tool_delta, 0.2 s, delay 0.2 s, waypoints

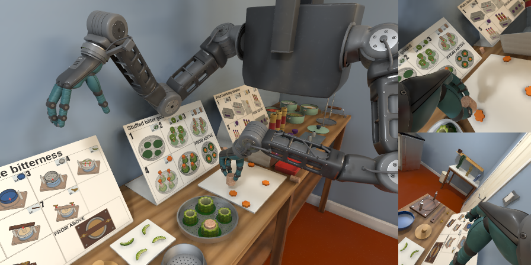R -278 203 574, 0 100 0, -64 0 -77, 96, tips 15 -12 123, 21 106 124, 4 106 125, -13 107 122. L 118 500 770, 1 100 0, 54 0 -84, 26, tips 15 -26 124, 24 -67 126, 6 -68 125, -10 -42 56. Camera 1427, 0 40 92, 100 0 0

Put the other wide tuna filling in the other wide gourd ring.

R500500500t500500500i500500500r500500500 L448506500500500500486t501488497i498506498m500506498r500500501
